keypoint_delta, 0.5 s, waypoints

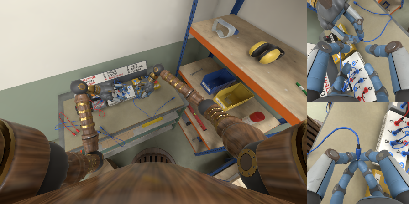R -116 784 504, -54 79 -30, -8 30 95, 7, tips 0 -18 177, 18 2 177, 1 9 173, -9 0 173. L -226 677 458, 62 71 33, 47 0 -88, 58, tips 0 39 179, 39 0 179, 0 -39 179, -39 0 179. Base. Head 0 60. Camera 918, 0 87 50, 100 0 0

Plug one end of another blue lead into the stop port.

R512497516476478497484482480t500505497i490492494m500496497r500502500 L539524517t500500500i500500500m500500500r499500500 B500500500 E501500
